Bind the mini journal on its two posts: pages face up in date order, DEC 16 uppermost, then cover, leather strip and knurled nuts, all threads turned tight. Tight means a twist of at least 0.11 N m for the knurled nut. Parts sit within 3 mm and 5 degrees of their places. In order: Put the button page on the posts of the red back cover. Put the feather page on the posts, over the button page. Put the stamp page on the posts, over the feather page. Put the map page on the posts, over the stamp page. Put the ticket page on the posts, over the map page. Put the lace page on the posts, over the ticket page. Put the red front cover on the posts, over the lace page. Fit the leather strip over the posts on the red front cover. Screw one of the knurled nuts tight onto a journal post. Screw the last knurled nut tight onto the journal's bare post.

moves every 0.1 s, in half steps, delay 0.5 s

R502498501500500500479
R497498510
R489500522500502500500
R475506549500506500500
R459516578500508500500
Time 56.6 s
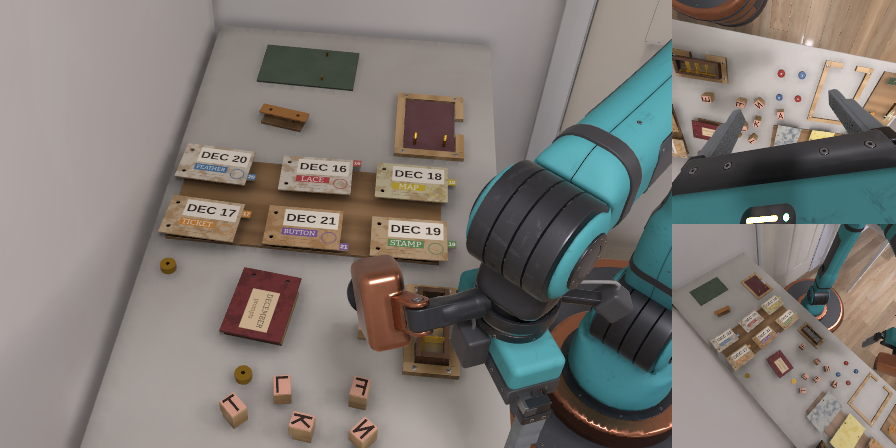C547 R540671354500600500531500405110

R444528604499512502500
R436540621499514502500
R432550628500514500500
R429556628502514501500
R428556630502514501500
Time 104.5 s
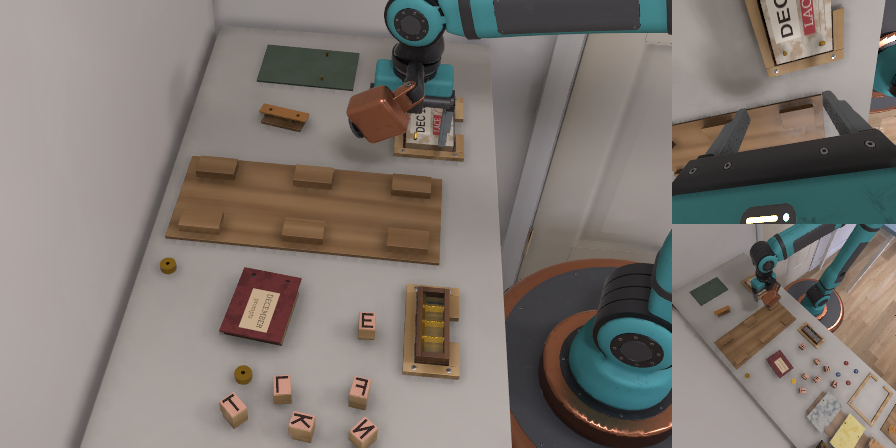C547 R529711489500600501599500490096

R399510366499506502500
R399512368499508502500
R401514373
R413512388499506502500
R434510414
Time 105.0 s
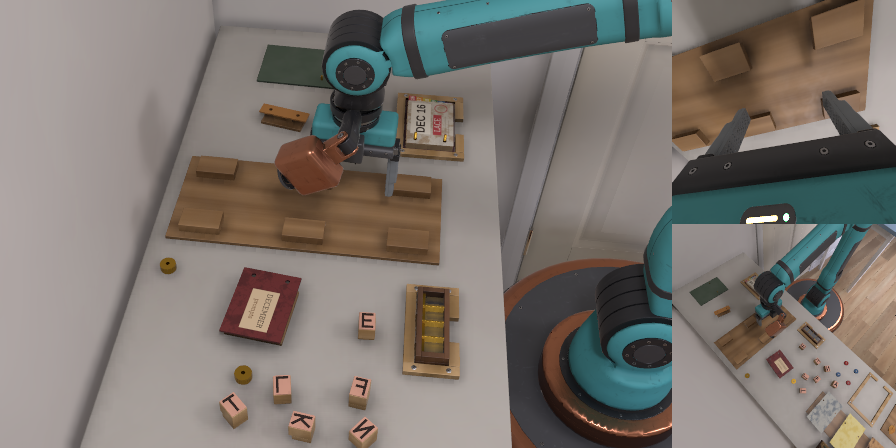C547 R508711461501600501599499484096

R460504445
R481500473499502502500
hold
hold
hold
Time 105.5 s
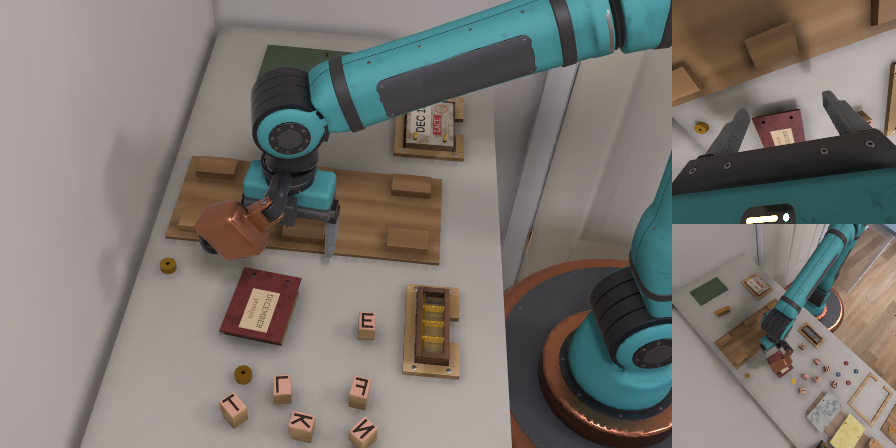C547 R487714435500600501598500480096

R501518498
R501534498
R501544498
R500536500
R503522500
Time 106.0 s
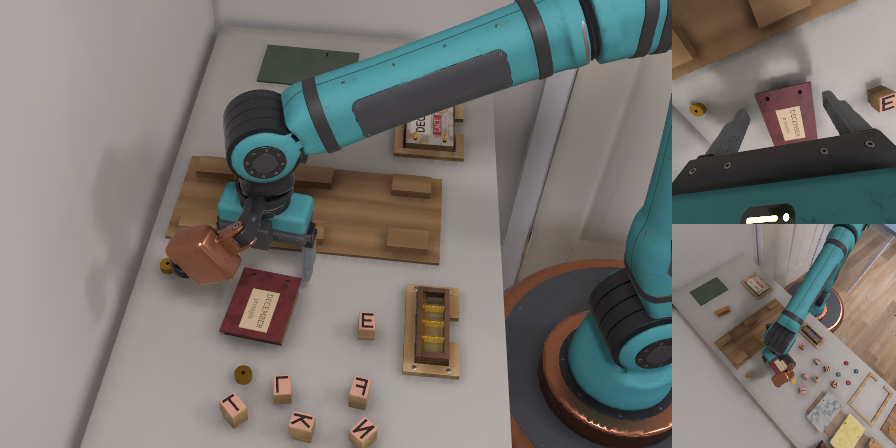C547 R482714428500600501598500479096

hold
R503502500
hold
hold
R502498501500500500480
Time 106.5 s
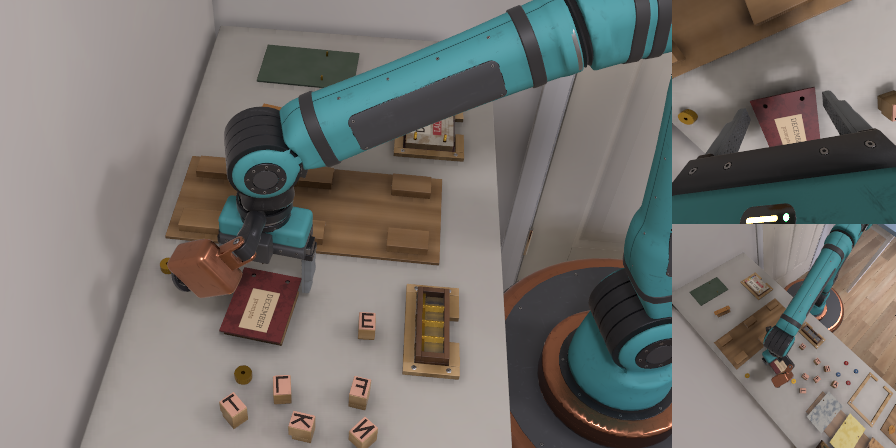C547 R481721428500600500598500479096

hold
hold
hold
R503486503500504500500
R508468506500508500500
R521446525499528502490
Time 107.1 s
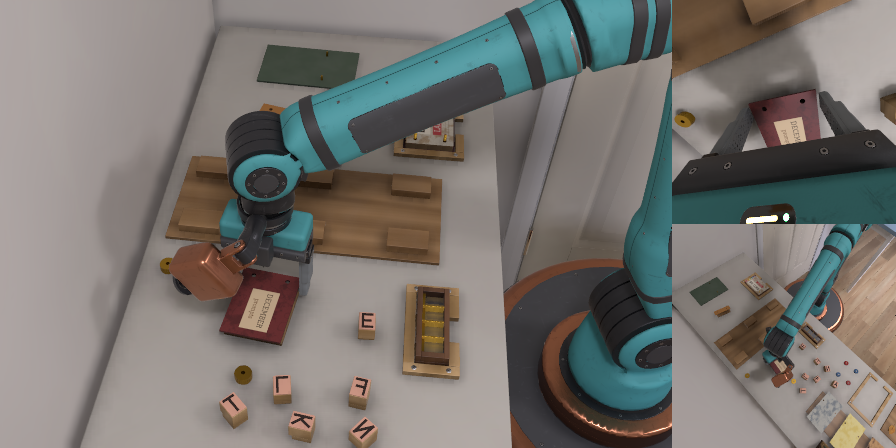C547 R482722428500600500598500479081

R541434550499556502500
R564440580499588502500
R581462602500612500500
R591484613501624498500
R594496618501630498500
R596498619501632498500
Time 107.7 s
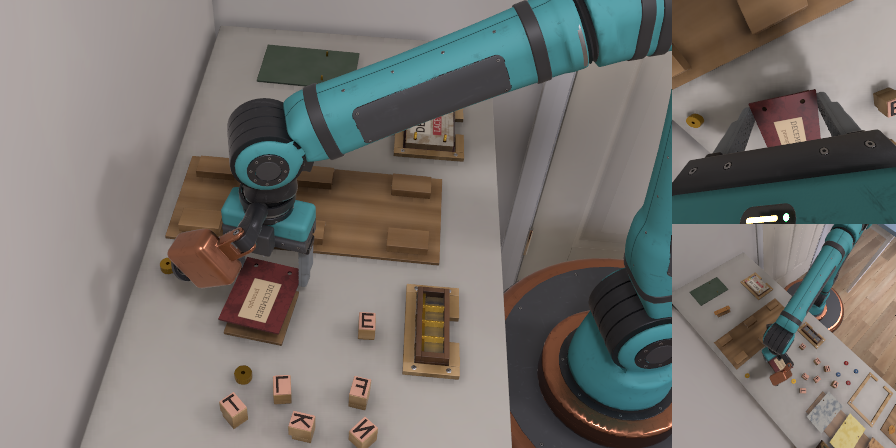C547 R483717430500600500596500470082

R596498619501632498500
R597498621503632500500
R596498619503632500500
R595498621503632500500
R595500621501632498500
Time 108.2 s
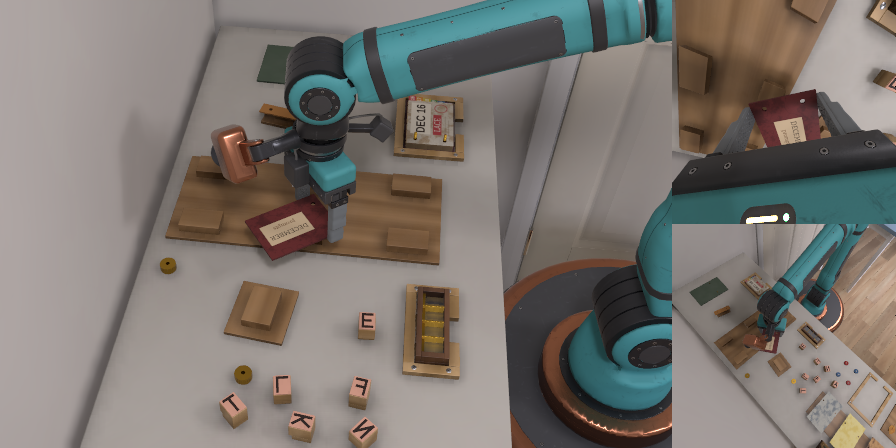C547 R500711451500600499543499410081

R595500621501632498500
R597500621503634497500
R593508617503628497500
R588522607503618497500
R569534586501594498500
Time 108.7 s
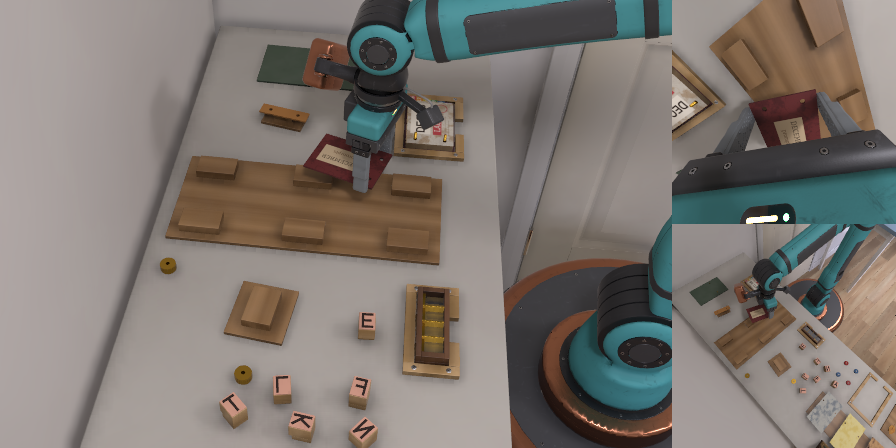C547 R519711476499600499451498413081

R548538558501564498500
R527530533501536498500
hold
hold
R502500501
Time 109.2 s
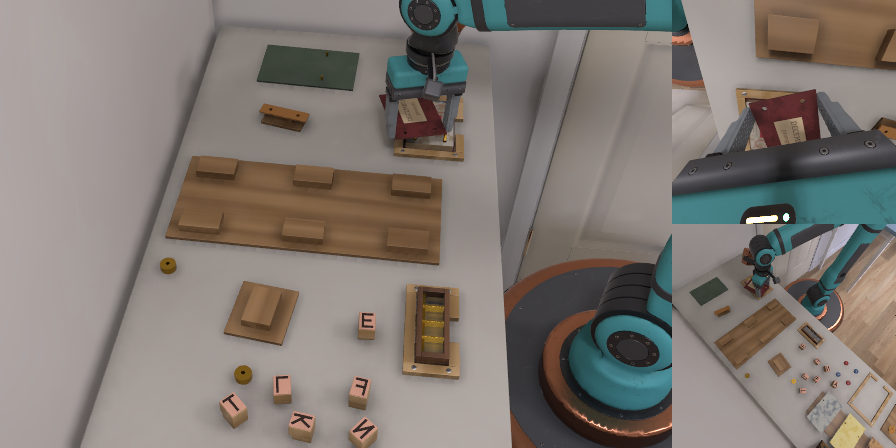C547 R537713500499600499401499486081

hold
hold
R500502500
R502506501
R502512501
R503516500
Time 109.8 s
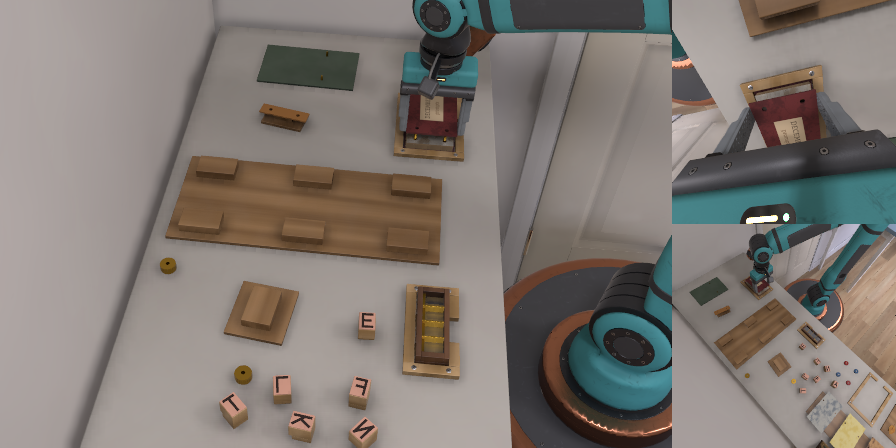C547 R542718506500600500400500508081

R501520498
R501522498
hold
hold
R503500500
hold
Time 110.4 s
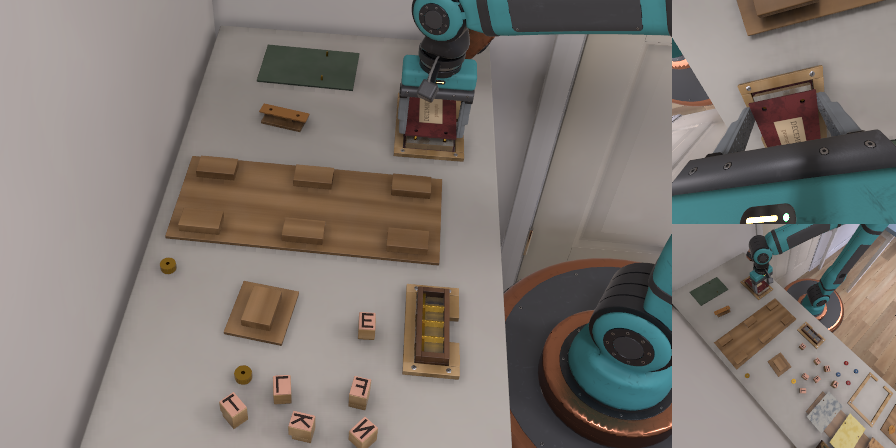C547 R542720506500600500400500508081

hold
R503498500500500500514
hold
hold
hold
R500490500
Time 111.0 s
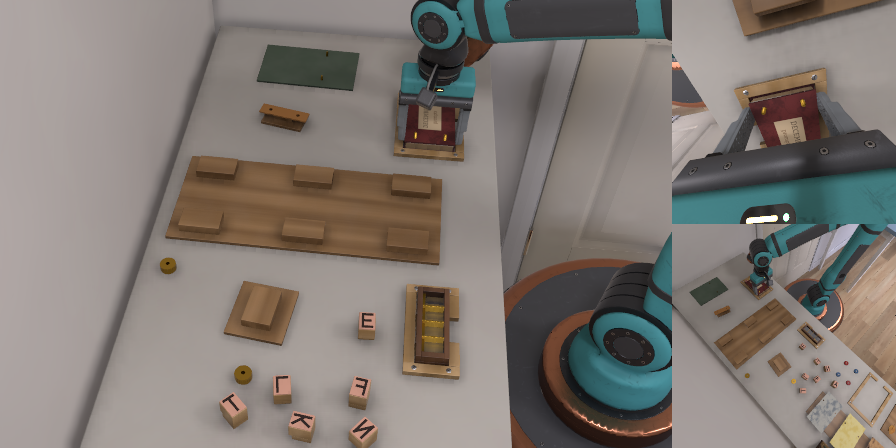C547 R542723506500600500400500508081

R496474502
R479454506500502500500
R454434511500506500500
R419436519500508500500
R387452526500512500500
R368476530500512500500
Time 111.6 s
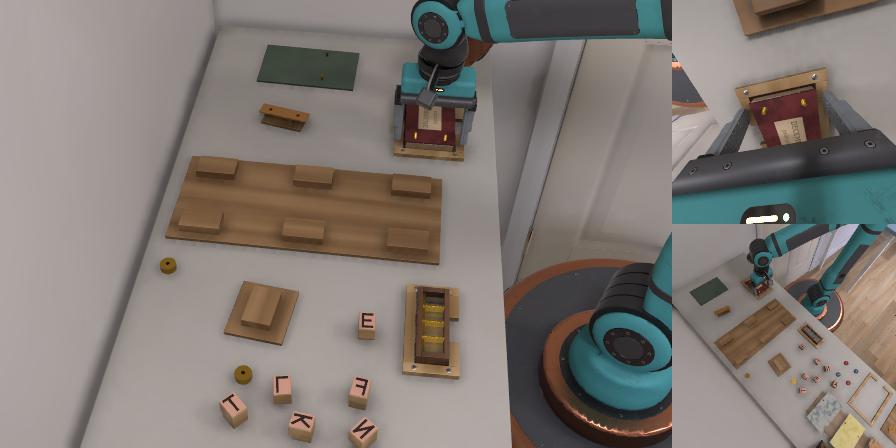C547 R542723506500600500400500508095

R357490534500514500500
R357500534499514502500
R355504533500516503500
R358510533500514503500
R365514530502514501500
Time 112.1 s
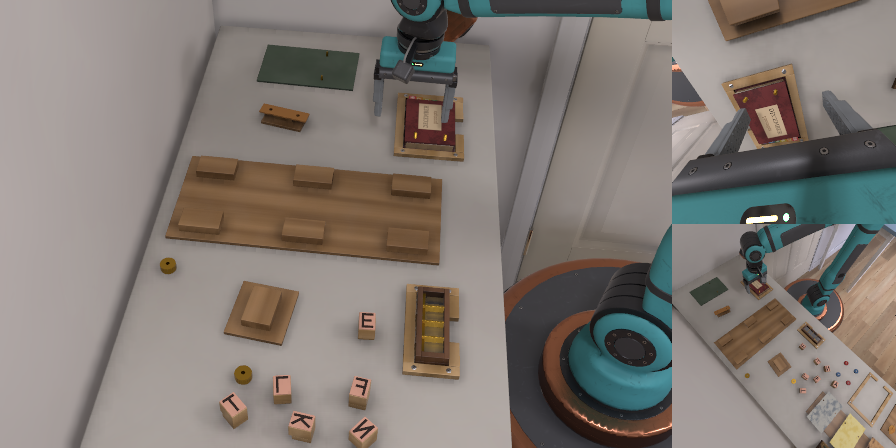C547 R531712508500600500401500512095

R387514526500512500500
R416512519
R450506510500506503500
R476502504
hold
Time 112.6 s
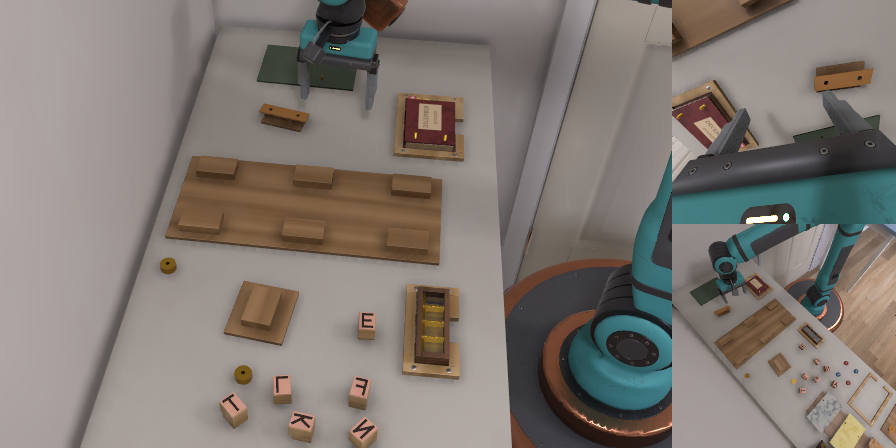C547 R500712515500600500403500523095

R500498500
hold
hold
R498510499
R494522498
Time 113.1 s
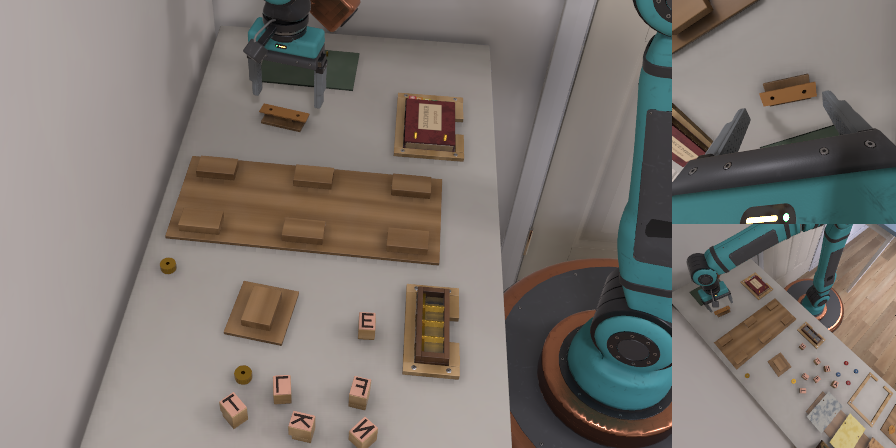C547 R483715519500600500404500529095

R494534498
R497536497500502500500
R501530498
R503522500
hold
hold
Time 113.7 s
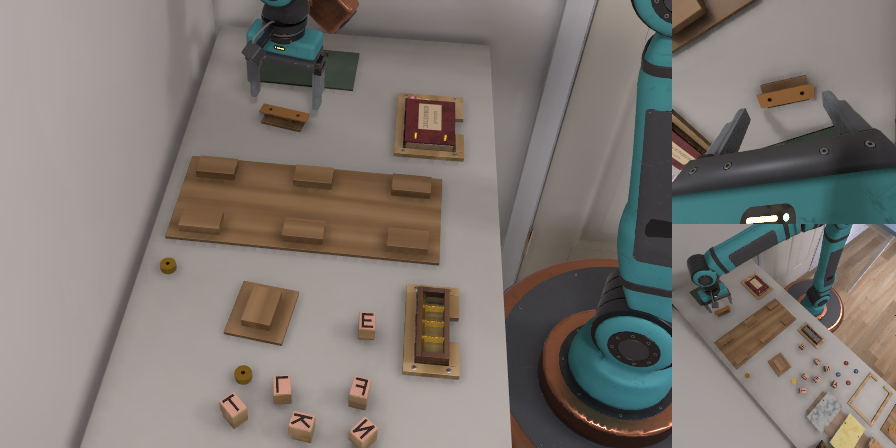C547 R482716519500600500404500529095

R501498498
hold
hold
hold
R503498500500500500480
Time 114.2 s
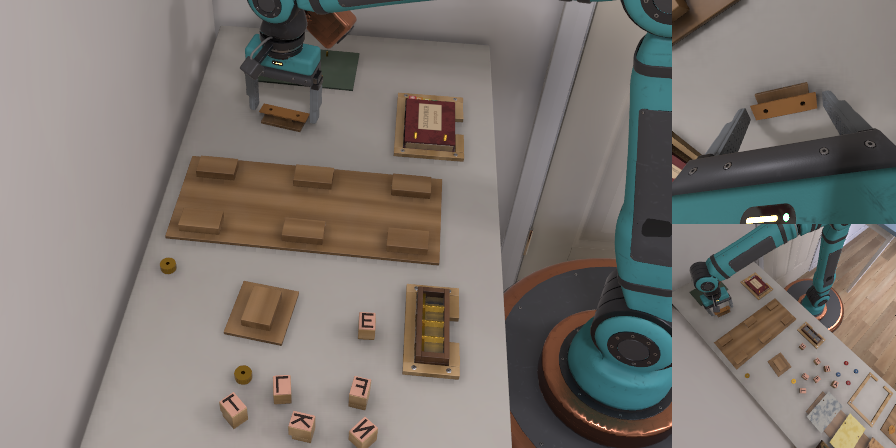C547 R482723519500600500404500530095

hold
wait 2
R501494498
R505478497
R515458494500498500490
R543438489500496500500
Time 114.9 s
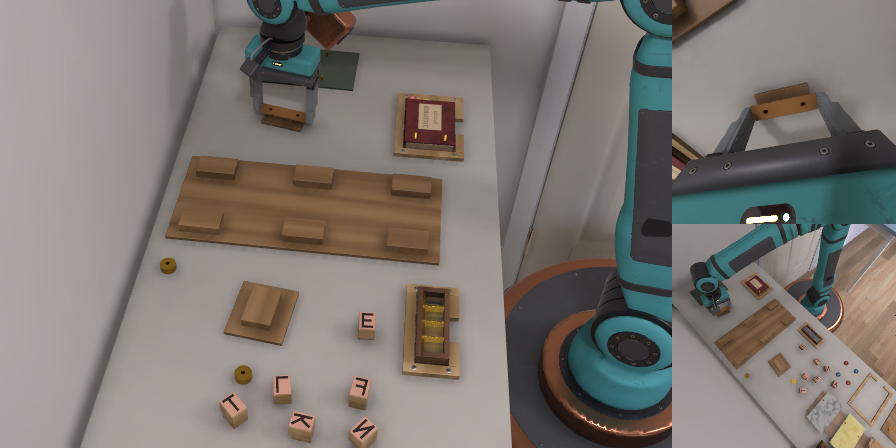C547 R482723519500600500404500530082

R576430480500492500500
R614444473500488500500
R639466465500486500500
R653486461500484500500
R658496460500484500500
R658498460500484500500
R656502461501484498500
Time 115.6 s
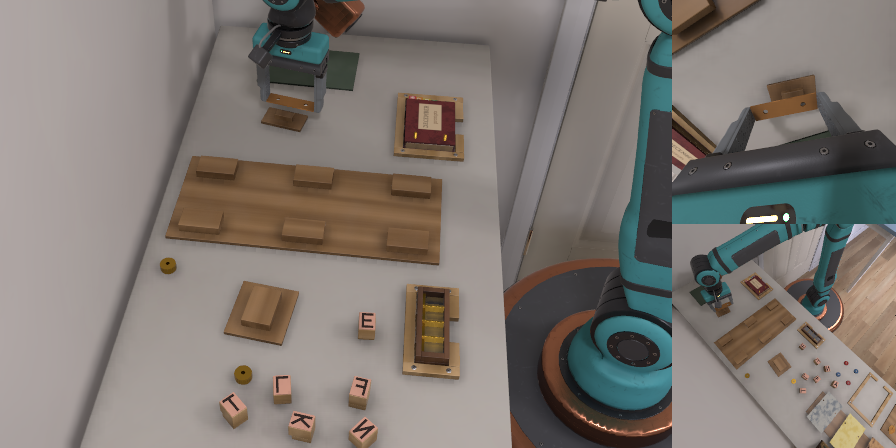C547 R487715518500600500404500528082

R644514464501484498500
R626530467501486498500
R590536476
R556534487
R525520495498498499500
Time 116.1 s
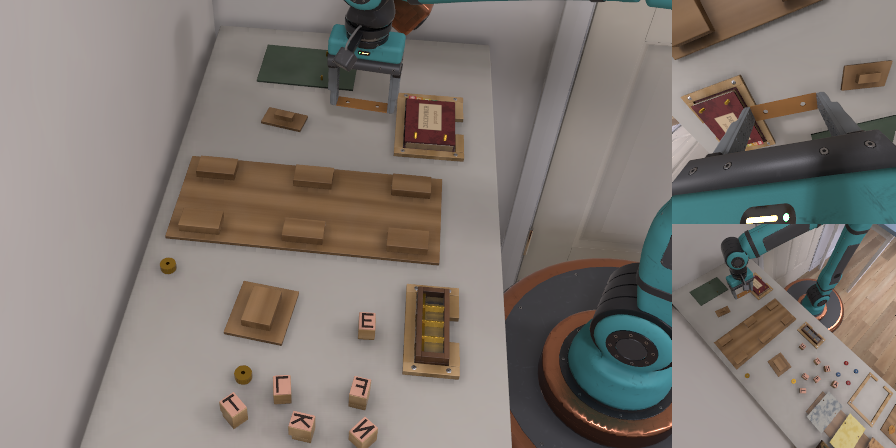C547 R517711510499600500401499517081

R510510498
hold
R503498500
hold
hold
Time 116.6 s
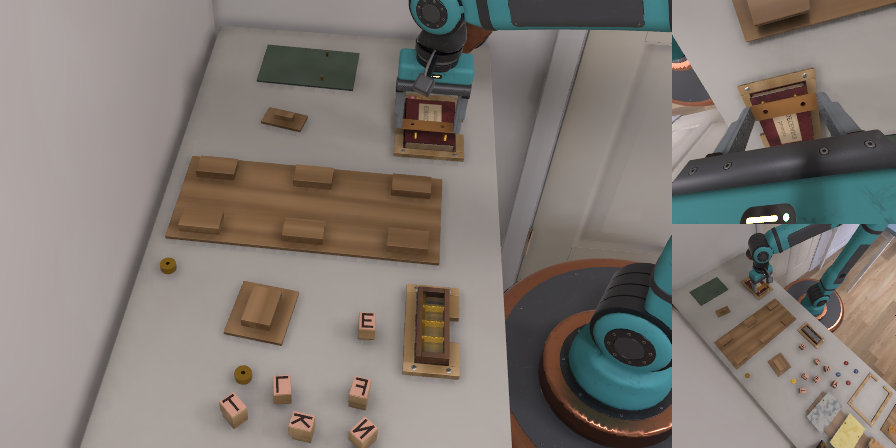C547 R541717505499600500400499509081

R502502501
R502506501
R502510501
R502512501
R503514500
R501512498
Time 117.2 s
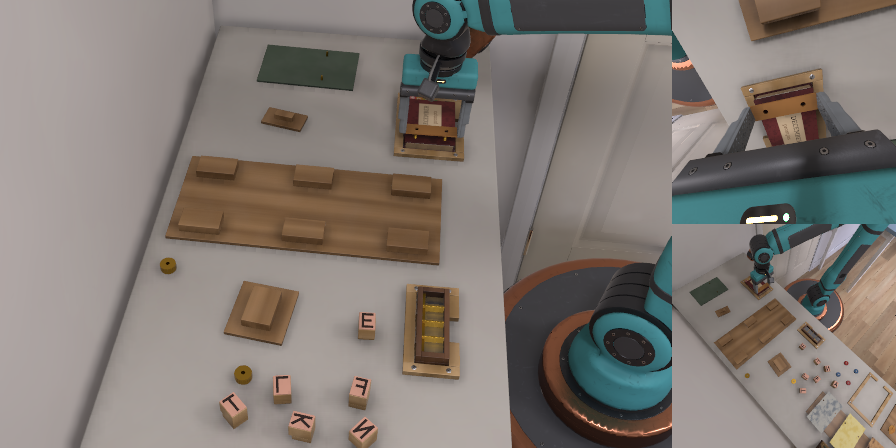C547 R542718504500600499400500508081

R501508498
hold
hold
hold
R503498500500500500511
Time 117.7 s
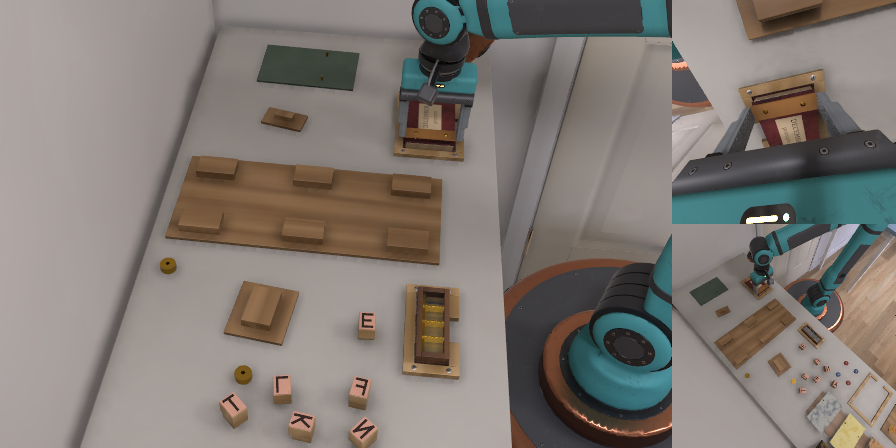C547 R542721505500600499400500508081

hold
hold
hold
R501496498
R496478492502494501500
R490460478502484501500
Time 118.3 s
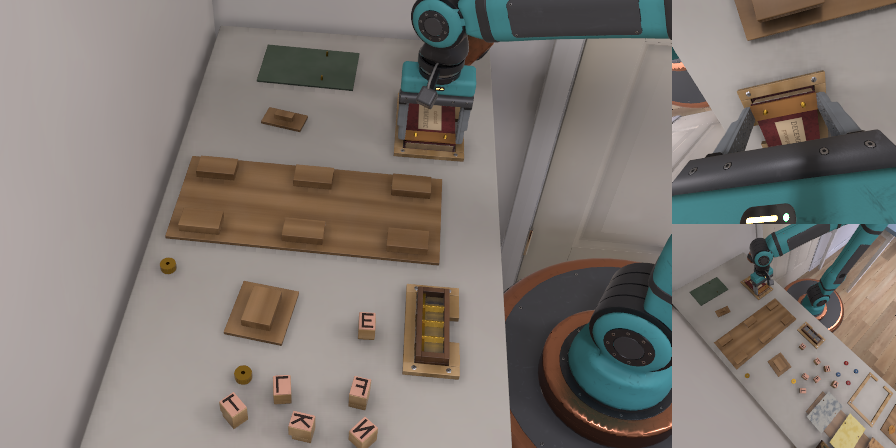C547 R542722505500600499400500508085

R471442447500460500500
R451438415500434500500
R432454385500410500500
R421474366500396500500
R418492355499390502500
R414498353497388500500
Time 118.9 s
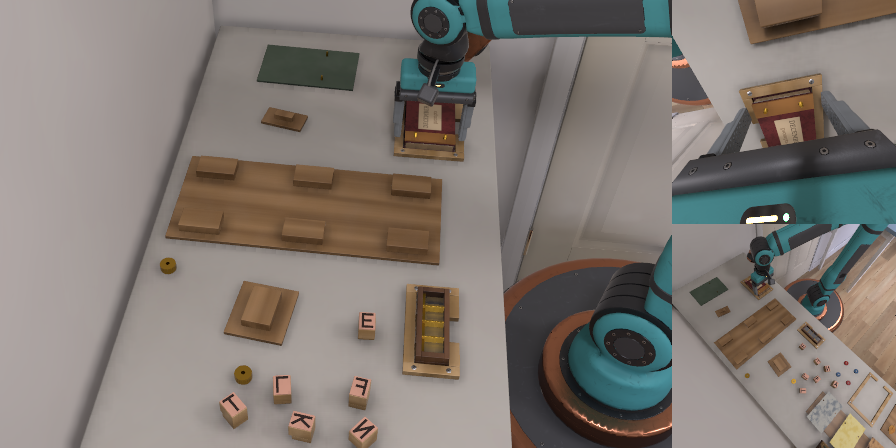C547 R541718503500600500400500503092

R414498353497386500500
R414498353497386500500
R414498353499386502500
R414498353499386502500
R414500353497386500500
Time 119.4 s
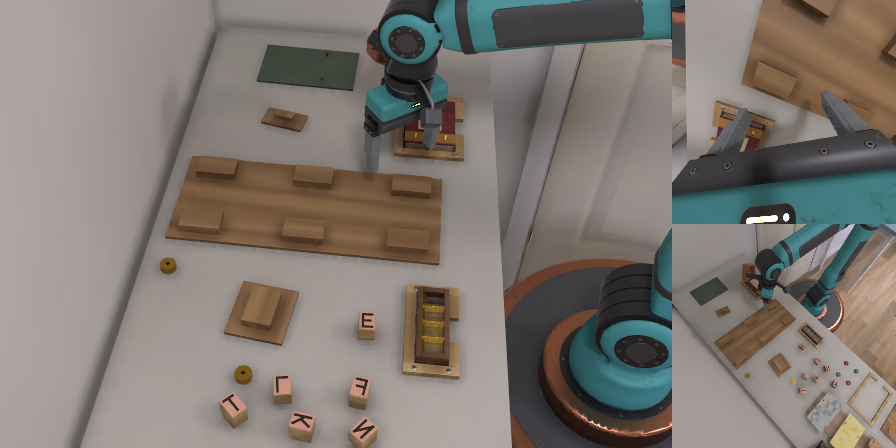C547 R526711478500600501419501441092

R414504353497388500500
R413506352497388500500
R413508352496388502500
R413510352497386500500
R414510353497386500500
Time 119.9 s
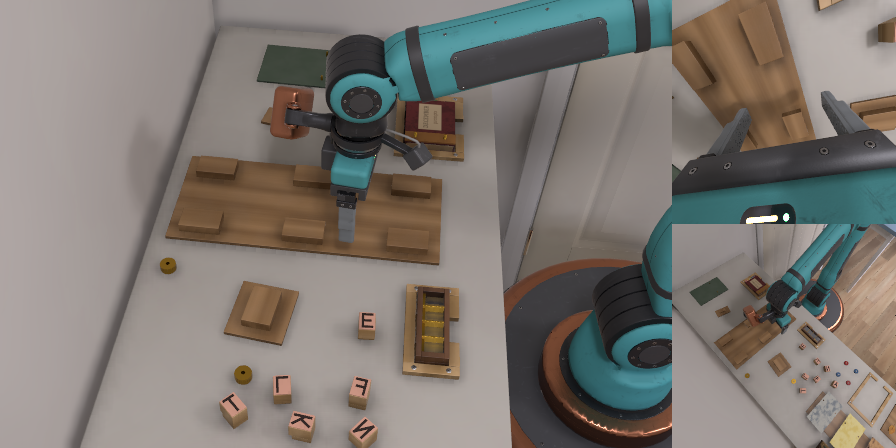C547 R508711448500600501488501401092

R416510357497390500500
R423508365497396500500
R438508391497416500500
R455506420497438500500
R476502457499466502500
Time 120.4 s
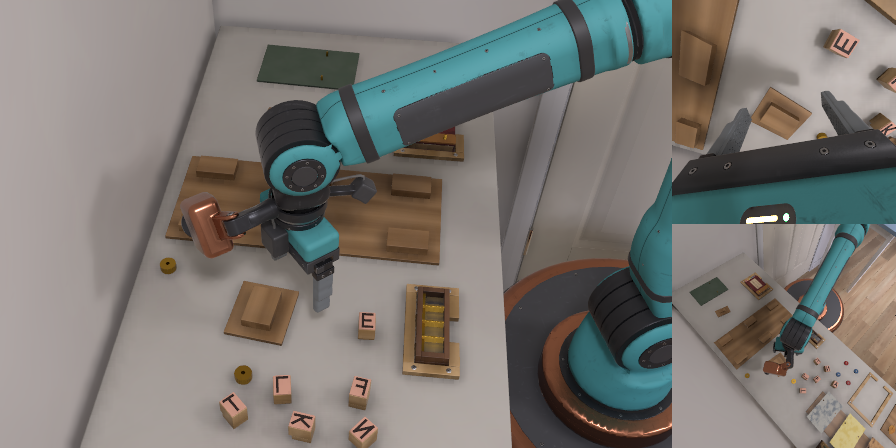C547 R490713418500600501564501423092

hold
R498498496
hold
hold
hold
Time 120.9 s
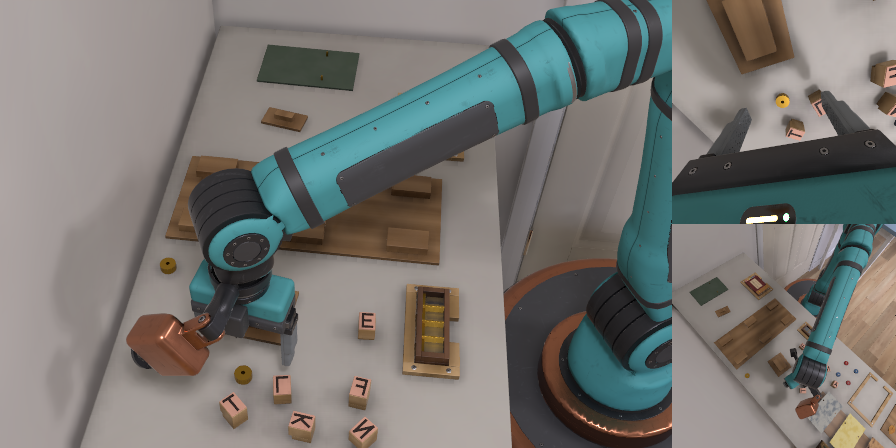C547 R477714394500600500597500476092

hold
R500496503
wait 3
R502502501500500500460
R500510500500500500460
R500526500500500500460
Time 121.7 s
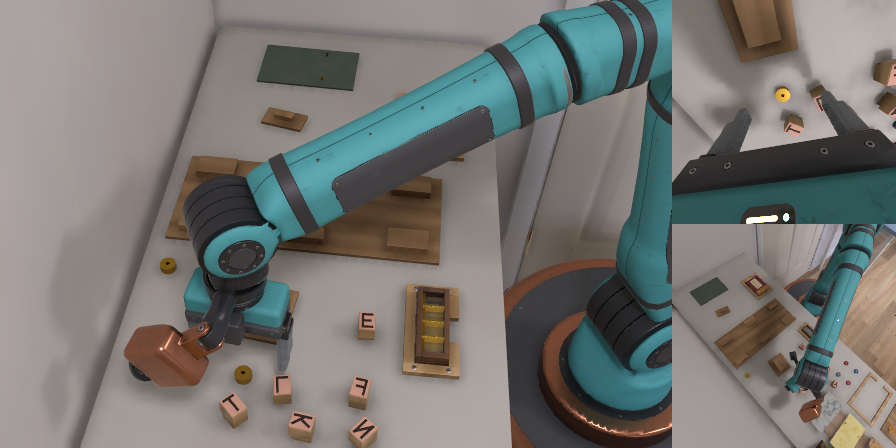C547 R476715393500600500598500479092

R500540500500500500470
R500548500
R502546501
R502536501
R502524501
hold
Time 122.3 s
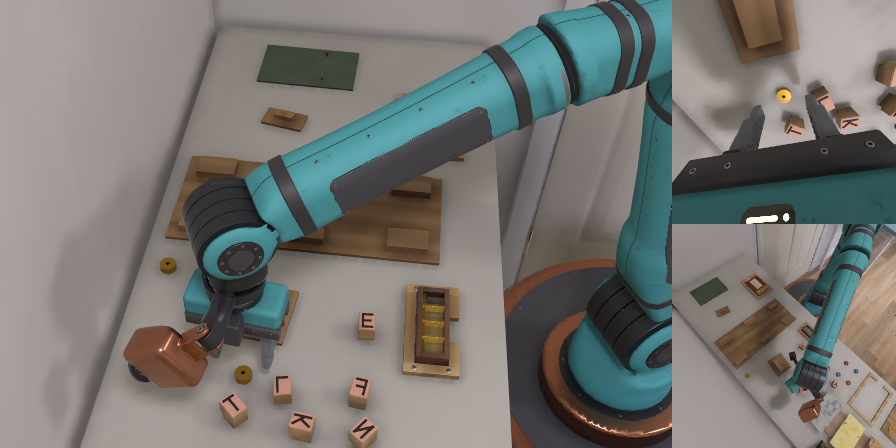C547 R475716393500600500598500479047

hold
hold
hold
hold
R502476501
